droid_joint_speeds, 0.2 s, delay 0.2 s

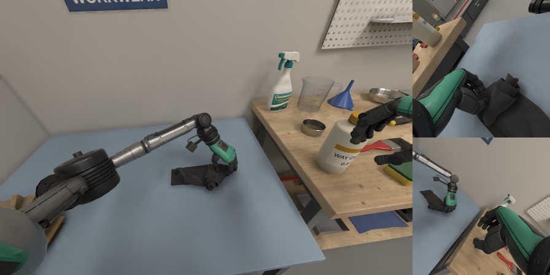R joints 68 96 -40 137 98 -51 12, 411 -213 1112, 21 15 -97, 79 55 26, 30, tips 15 24 124, 21 69 125, 4 69 125, -13 70 122, -28 72 109. L joints 65 27 -64 69 91 -76 -68, 530 69 822, 0 7 -100, 17 98 7, 21, tips 15 -29 124, 21 -65 125, 4 -65 125, -12 -66 121, -28 -67 109. Torso joints 252. Base. Head 14 33. Camera 137 21 1315, 75 20 -63, 24 -97 -3

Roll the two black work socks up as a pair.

[0.00, 0.00, 0.00, 0.00, 0.00, 0.00, 0.00, 0.69, 0.000, 0.000, 0.000, 0.000, 0.000, 0.000, 0.000, 0.000, 0.000, 0.000, 0.000, 0.000, 0.000, 0.000, 0.000, -0.01, 0.00, 0.00, 0.00, 0.00, 0.01, 0.00, 0.88, 0.000, -0.017, -0.001, 0.000, 0.010, 0.000, 0.000, 0.012, 0.000, 0.000, 0.012, 0.000, 0.000, 0.015, 0.000, 0.000, 0.000, 0.000, 0.00, 0.00, 0.00]
